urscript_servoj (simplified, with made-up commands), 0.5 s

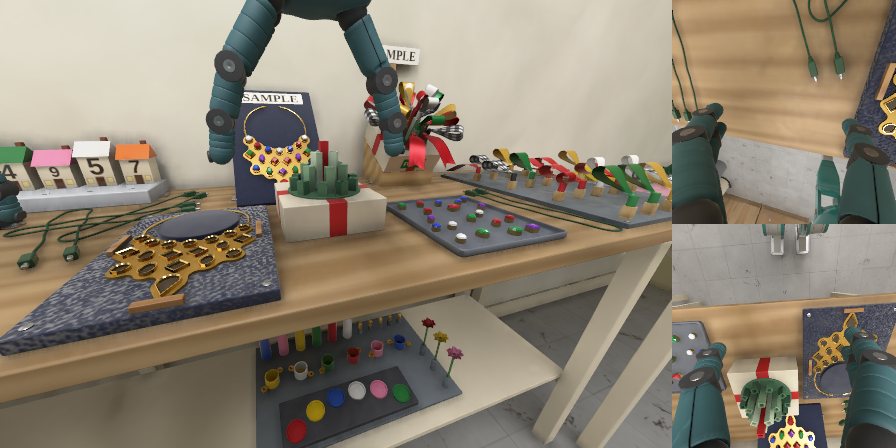R joints 106 52 -62 115 100 -98 -3, 402 -68 997, 0 1 -100, -1 100 1, 126, tips 0 -75 146, 12 74 147, -12 74 147. L joints 116 74 -94 107 -83 89 -34, 483 286 956, 0 23 -97, 2 -97 -23, 126, tips 0 75 145, 12 -74 147, -12 -74 147. Torso joints 436. Base. Head -16 23. Camera 193 -26 1009, 89 -26 -38, -28 -96 0
right: servoj([1.8466, 0.9000, -1.0907, 2.0048, 1.7491, -1.7081, -0.0491])
right: rq_move(0)
right: set_thumb([0.000, -0.075, 0.146])
right: set_index([0.012, 0.074, 0.147])
right: set_middle([-0.012, 0.074, 0.147])
left: servoj([2.0303, 1.2991, -1.6446, 1.8627, -1.4558, 1.5474, -0.5897])
left: rq_move(0)
left: set_thumb([0.000, 0.075, 0.145])
left: set_index([0.012, -0.074, 0.147])
left: set_middle([-0.012, -0.074, 0.147])
set_torso([0.436])
set_base([0.000, 0.000, 0.0000])
set_head([-0.2808, 0.3933])

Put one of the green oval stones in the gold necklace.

right: servoj([1.7345, 1.2220, -1.0320, 2.0117, 1.7738, -1.7135, -0.3777])
left: servoj([2.0127, 1.2764, -1.6578, 1.8650, -1.4864, 1.5440, -0.5665])
